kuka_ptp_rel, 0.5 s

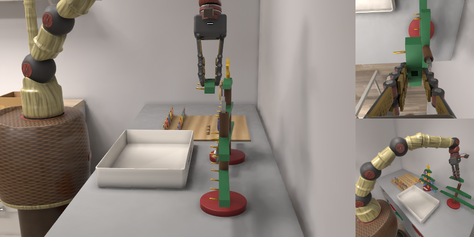R joints 33 35 13 50 -19 74 -109, 639 -498 1220, -6 -33 -94, 99 -17 -1, 27. Torso joints 273. Base. Camera 472 -1615 1410, 6 96 -26, 100 -7 -3

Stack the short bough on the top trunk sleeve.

PTP_REL {A1 0.58, A2 7.70, A3 -3.71, A4 -7.82, A5 0.38, A6 3.48, A7 -1.83}
GRIP(19.8)
